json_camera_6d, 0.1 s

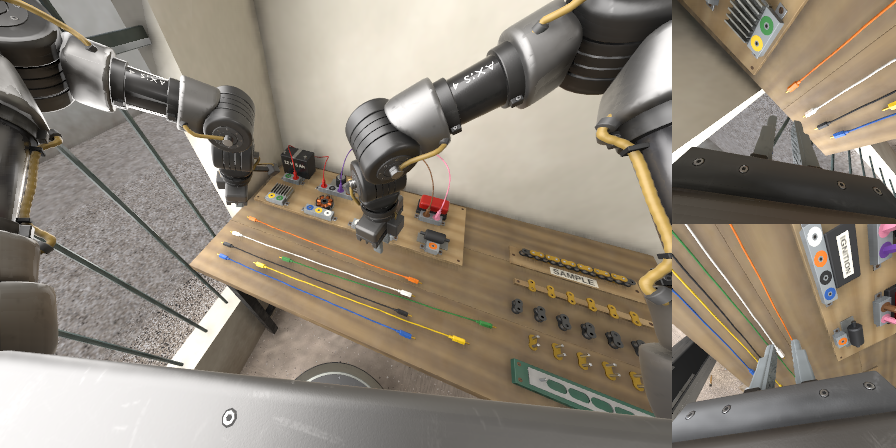R 108 45 528, 20 59 78, 59 -71 39, 21. L -272 -71 633, -32 35 88, 11 93 -34, 21. Base. Camera 577, 0 -63 -78
{"right": {"position": [0.108, 0.045, 0.528], "rotation": [-0.783, -0.384, 0.489, 0.591, -0.706, 0.390], "gripper": 0.021}, "left": {"position": [-0.272, -0.071, 0.633], "rotation": [0.940, 0.015, 0.341, 0.107, 0.935, -0.338], "gripper": 0.021}, "base": [0.000, 0.000, 0.000]}

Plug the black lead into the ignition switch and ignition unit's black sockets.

{"right": {"position": [0.135, 0.105, 0.506], "rotation": [-0.780, -0.156, 0.605, 0.504, -0.731, 0.461], "gripper": 0.021}, "left": {"position": [-0.299, -0.030, 0.622], "rotation": [0.894, 0.257, 0.368, -0.084, 0.901, -0.426], "gripper": 0.021}, "base": [0.000, 0.000, 0.000]}
